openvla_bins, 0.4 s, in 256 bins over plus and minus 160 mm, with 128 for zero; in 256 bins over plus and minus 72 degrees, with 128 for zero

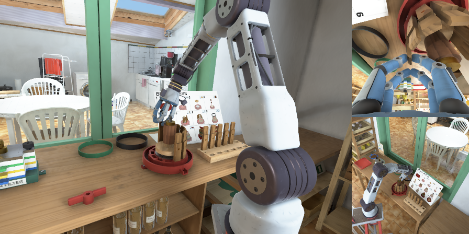R -72 18 879, -42 91 3, 53 27 -80, 4, tips 19 -12 147, 18 9 146, -18 6 146, -18 -6 146. Camera 437, 7 -96 -28

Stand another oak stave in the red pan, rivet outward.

127 133 130 128 128 128 16 128 124 128 128 134 130 128 134 129 128 123 129
